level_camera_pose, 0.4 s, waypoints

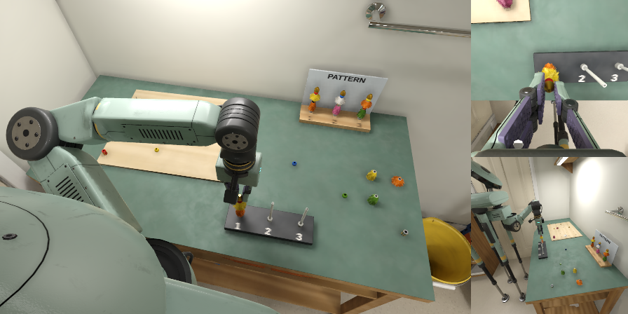R -3 601 313, 0 100 0, 98 0 -22, 13. Base. Camera 738, -2 82 57, 100 2 0
R499650328500600500598500478013 B500500500

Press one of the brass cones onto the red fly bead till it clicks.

R499653328500600500598500478000 B499500500
